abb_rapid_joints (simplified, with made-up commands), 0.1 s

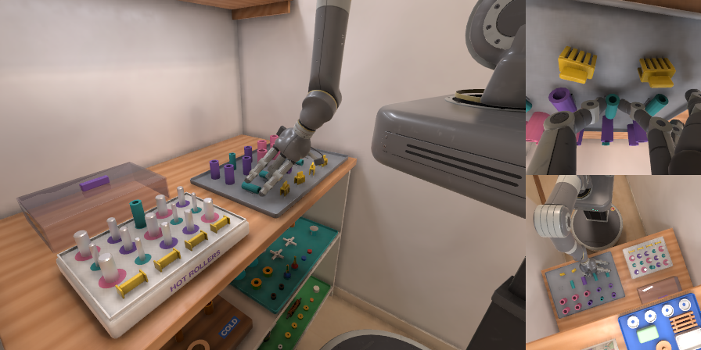R joints -3 46 0 131 -21 -32 -75, 546 95 36, 43 26 -86, -46 89 3, 17, tips 0 -23 175, 30 118 161, 0 17 177, -30 113 166. Torso joints 861. Base. Camera -97 494 392, 79 -44 -43, -49 -87 -2
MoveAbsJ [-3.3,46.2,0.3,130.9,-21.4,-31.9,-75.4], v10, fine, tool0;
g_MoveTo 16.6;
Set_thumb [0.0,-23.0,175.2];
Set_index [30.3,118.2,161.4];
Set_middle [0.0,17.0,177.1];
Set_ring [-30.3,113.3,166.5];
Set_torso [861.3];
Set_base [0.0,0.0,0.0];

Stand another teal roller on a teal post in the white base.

MoveAbsJ [-2.0,40.6,1.8,132.8,-25.0,-27.8,-74.0], v300, fine, tool0;
g_MoveTo 1.9;
Set_thumb [0.0,-10.5,170.5];
Set_index [30.3,110.4,166.8];
Set_middle [0.0,-1.0,169.7];
Set_ring [-30.3,109.4,168.9];
Set_base [0.2,0.0,0.0];
